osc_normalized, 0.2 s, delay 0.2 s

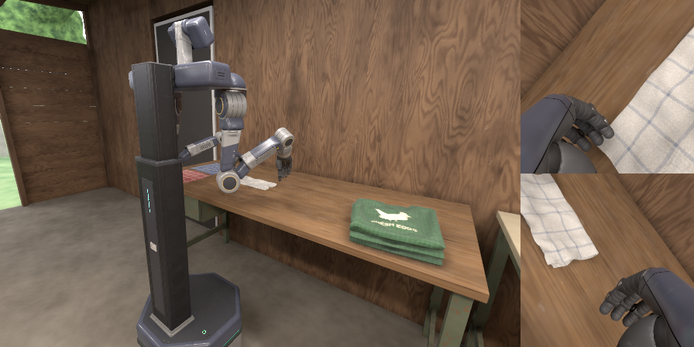R 355 -277 913, 0 0 -100, 87 50 0, 43, tips 15 18 124, 21 75 125, 4 77 125, -13 76 122, -28 78 110. L 453 80 861, 0 0 -100, -95 31 0, 49, tips 15 -15 124, 21 -78 125, 4 -79 125, -13 -79 121, -28 -81 110. Base. Camera -634 -905 1243, 77 58 -26, 61 -79 2

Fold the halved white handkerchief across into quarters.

[-0.038, -0.099, 0.025, 0.004, -0.002, -0.168, 0.23, 0.000, 0.000, 0.000, 0.000, 0.000, 0.000, 0.000, 0.000, 0.000, 0.000, 0.000, 0.000, 0.000, 0.000, 0.000, 0.021, 0.002, -0.009, -0.002, 0.004, 0.202, -0.02, 0.000, 0.000, 0.000, 0.000, 0.000, 0.000, 0.000, 0.000, 0.000, 0.000, 0.000, 0.000, 0.000, 0.000, 0.000, 0.000, 0.000, 0.000]
